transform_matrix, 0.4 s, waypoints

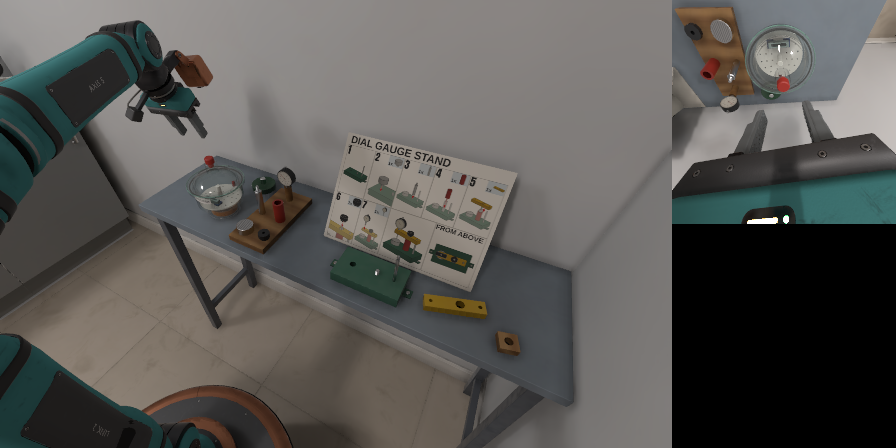R 654 124 288, 37 -3 -93, 6 100 -1, 50. Camera 0 -396 653, 72 16 -68, 21 -98 0
matrix: -0.928 0.064 0.368 0.654 0.057 0.998 -0.029 0.124 -0.369 -0.006 -0.930 0.288; gripper: 0.050

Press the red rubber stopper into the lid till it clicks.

done
